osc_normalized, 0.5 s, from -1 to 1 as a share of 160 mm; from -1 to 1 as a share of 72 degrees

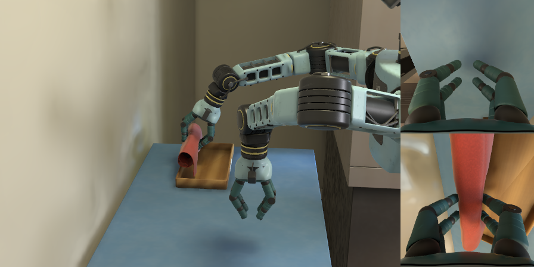R 615 -372 93, 47 1 -88, -88 -1 -47, 33, tips 19 -20 131, 19 28 131, -19 29 132, -19 -20 131. L 405 151 105, 0 0 -100, 100 -1 0, 20, tips 18 18 131, 19 -18 131, -19 -18 131, -19 18 131. Base. Camera 363 1564 754, 11 -94 -31, -99 -12 0

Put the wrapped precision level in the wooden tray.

[-0.269, -0.003, -0.298, -0.001, 0.008, 0.000, 0.69, 0.000, 0.000, 0.000, 0.000, 0.000, 0.000, 0.000, 0.000, 0.000, 0.000, 0.000, 0.000, 0.000, 0.000, 0.000, 0.000, 0.000, 0.000, 0.65, 0.000, 0.000, 0.000, 0.000, 0.000, 0.000, 0.000, 0.000, 0.000, 0.000, 0.000, 0.000, 0.000, 0.000, 0.000]
